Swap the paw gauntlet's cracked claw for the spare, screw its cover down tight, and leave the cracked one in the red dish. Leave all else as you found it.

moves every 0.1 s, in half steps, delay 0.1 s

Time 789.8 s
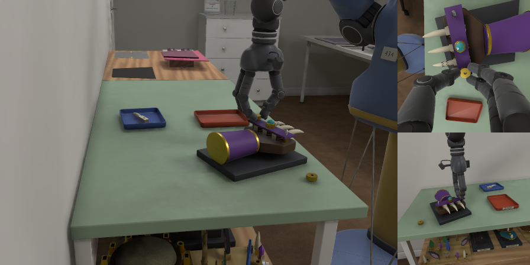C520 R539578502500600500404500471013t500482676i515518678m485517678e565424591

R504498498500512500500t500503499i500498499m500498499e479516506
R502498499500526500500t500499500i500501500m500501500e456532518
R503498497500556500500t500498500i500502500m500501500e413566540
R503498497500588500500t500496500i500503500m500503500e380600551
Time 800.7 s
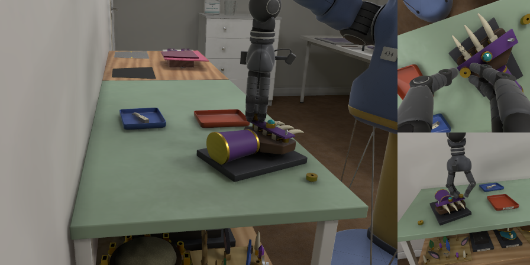C520 R538578502500600500467500406024t500476677i515522679m485523678e524470608

R504498498500586500500
R502498499500554500500e493514503
hold
Ri500501500
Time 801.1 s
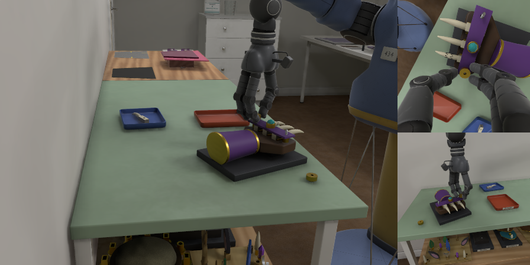C520 R538578502500600500425500433024t500476677i515522678m485523678e523472608

hold
Rt500505500i500494500m500495500
R502498499500498500500i500494500e503494501
R503498501500494500500t500505500m500495500e507486501
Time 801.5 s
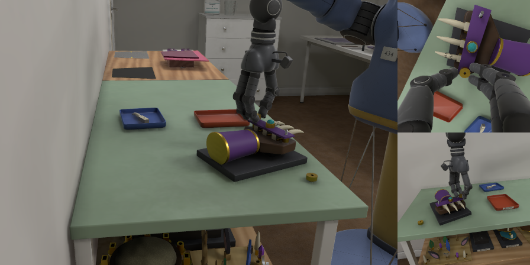C520 R538578502500600500426500433018t500479677i515519679m485520678e524471608

R503496501500480500500t500501500i500499500m500495500e505488502
R503498501500462500500m500495500
R501498502500434500500t500503499i500496499m500499500
R503498501500412500500t500507497i500493497m500498498e510482498
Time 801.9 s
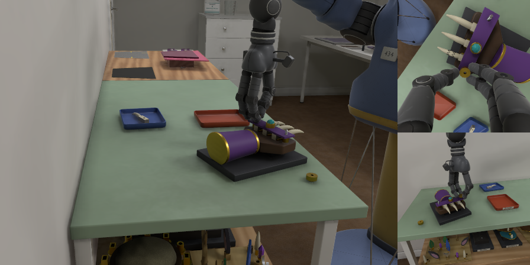C520 R538578503500600500448500415016t500479677i515520679m485516678e525469608

R502498499500402500500t500511496i500490496m500496497
R502498499500402500500i500489496m500495497e512478497
R502496499500400500500
R502496499500398500500m500495499e513478495
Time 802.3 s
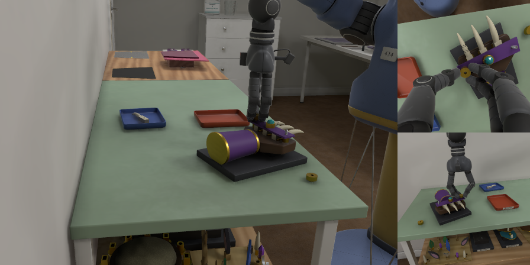C520 R537578503500600500518500402013t500482676i515519678m485516677e528463608

R502496499500400500500
R504496498500400500500e515476494
R504496498500400500500
R504496500500402500500
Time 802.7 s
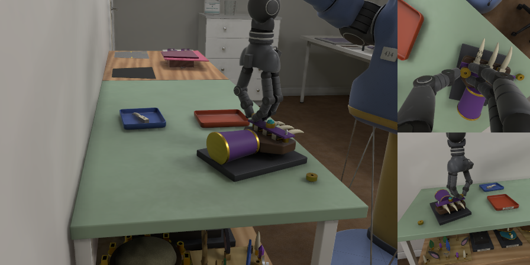C520 R537578502500600500580500439013t500482676i515519678m485516678e531458607

R503496501500400500500e517476493
R504496500502400499500
R504496500500400500500e519474488
R503498501500402500500
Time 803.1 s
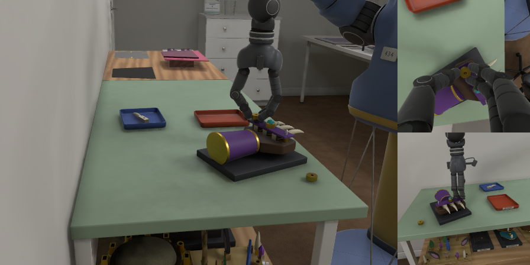C520 R537578501500600500600500509013t500482676i515518678m485515678e535452605

R503496501500402500500
R503498501500400500500e523474488
R503498501500400500500
R503496503500402500500
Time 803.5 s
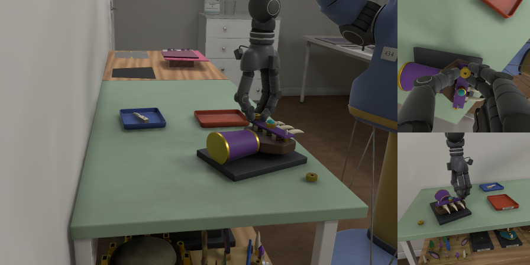C520 R537578501500600500568500574013t500481676i515518678m485515678e540446603

R503496503500400500500e523474488
R503496501500400500500
R503496501500398500500
R501496502500398500500e530472484
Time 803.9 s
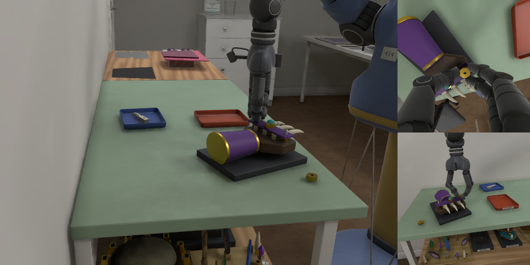C520 R538578501501600500500500600013t500481677i515518678m485515678e545440601

R503496501500396500500
R503496501500396500500
R501498502500394500500e532472483
R503496501498396501500
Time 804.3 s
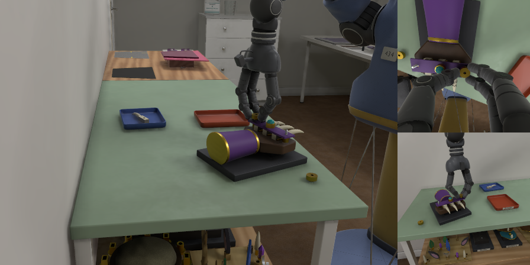C520 R538578501501600500430500571013t500481677i515517678m485514677e553433597

R503496501498396501500
R501496502500396500500e535476479
R501496502500396500500
R503496501500398500500
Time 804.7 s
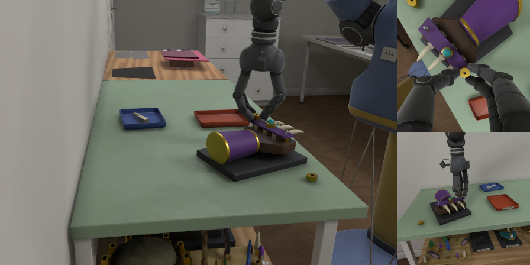C520 R538578502500600500400500502013t500481677i515518678m485514677e561427594

R503496501500430500500
R502496499500472500500
R504496498500494500500t500509497i500492498m500497499
Rt500507498i500494498m500498499
